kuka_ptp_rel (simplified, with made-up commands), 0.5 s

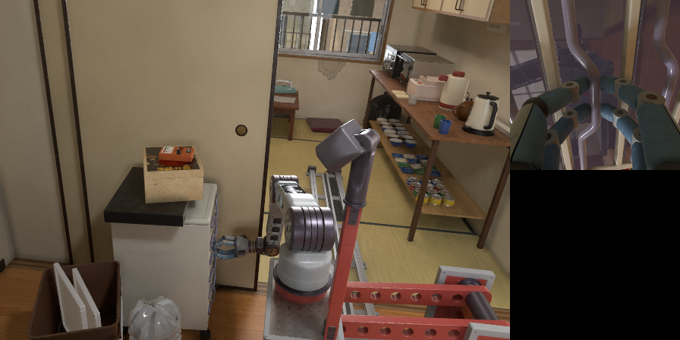R joints 80 96 68 93 81 15, 660 -527 374, 99 8 -14, -14 -1 -99, 8, tips 18 -12 147, 18 12 147, -18 12 147, -18 -12 147. Torso joints 168. Base. Camera 428 1014 1469, 5 -91 -41, -99 -8 7

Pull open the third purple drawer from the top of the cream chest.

PTP_REL {A1 0.16, A2 0.03, A3 -0.18, A4 -0.18, A5 0.04, A6 0.15}
GRIP(0.0)
SET_thumb({thumb_x 0.0, thumb_y 24.6, thumb_z -15.6})
SET_index({index_x 0.0, index_y -34.1, index_z -24.3})
SET_middle({middle_x 0.0, middle_y -33.9, middle_z -24.2})
SET_ring({ring_x 0.0, ring_y 34.5, ring_z -24.6})
